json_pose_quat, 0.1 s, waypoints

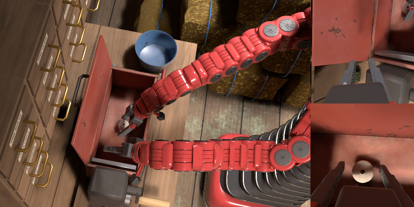R 733 167 73, 42 13 -90, 1 -99 -14, 70. L 736 359 329, 64 -20 -74, -77 -17 -62, 25. Camera 634 821 1666, 0 -44 -90, -98 -17 9
{"right": {"position": [0.733, 0.167, 0.073], "rotation": [0.068, -0.975, 0.009, -0.213], "gripper": 0.070}, "left": {"position": [0.736, 0.359, 0.329], "rotation": [0.153, -0.692, 0.626, -0.327], "gripper": 0.025}}

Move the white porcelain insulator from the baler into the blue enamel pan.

{"right": {"position": [0.732, 0.167, 0.073], "rotation": [0.070, -0.975, 0.009, -0.210]}, "left": {"position": [0.736, 0.359, 0.328], "rotation": [0.149, -0.689, 0.628, -0.329]}}
